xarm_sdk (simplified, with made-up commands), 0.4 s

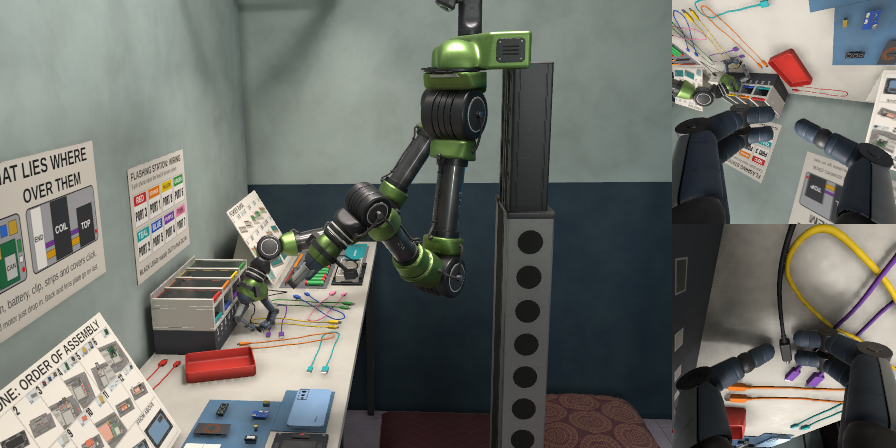R 618 33 2, -14 15 -98, -81 -59 3, 18, tips 0 -18 129, 12 17 130, -12 17 131. L 422 452 292, 57 -46 -68, 40 88 -26, 20, tips 0 19 129, 12 -17 130, -12 -17 130. Base. Camera 180 1829 735, 11 -97 -23, -99 -11 -3
right.set_servo_cartesian([618.0, 32.7, 2.0, 178.2, 11.6, -54.2])
right.set_gripper_position(124)
right.move_thumb(0.0, -18.0, 129.1)
right.move_index(11.5, 17.5, 130.4)
right.move_middle(-11.5, 17.4, 130.5)
left.set_servo_cartesian([422.3, 451.5, 291.7, -158.9, 43.0, 170.2])
left.set_gripper_position(132)
left.move_thumb(0.0, 19.3, 129.5)
left.move_index(11.5, -17.4, 130.2)
left.move_middle(-11.5, -17.4, 130.2)
base.move(0.0, 0.0, 0.0)

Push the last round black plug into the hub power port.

right.set_servo_cartesian([616.4, 31.4, 1.4, 178.1, 11.6, -53.2])
right.set_gripper_position(48)
right.move_thumb(0.0, -12.0, 129.4)
right.move_index(11.5, 10.9, 130.5)
right.move_middle(-11.5, 10.8, 130.5)
left.set_servo_cartesian([422.3, 451.4, 291.8, -158.8, 43.0, 170.2])
left.set_gripper_position(135)
left.move_thumb(0.0, 18.6, 129.3)
left.move_index(11.5, -16.9, 130.4)
left.move_middle(-11.5, -17.0, 130.4)
base.move(0.0, 0.1, 0.0)
